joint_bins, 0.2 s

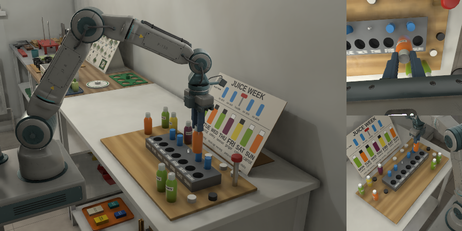R joints 22 25 -5 90 2 65 -28, 537 -229 1051, 0 0 -100, 1 -100 0, 21. Torso joints 508. Base. Camera -107 -1207 1576, 45 80 -38, 87 -49 1

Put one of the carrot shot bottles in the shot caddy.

138 131 126 134 129 119 115 0 128 128 128 128
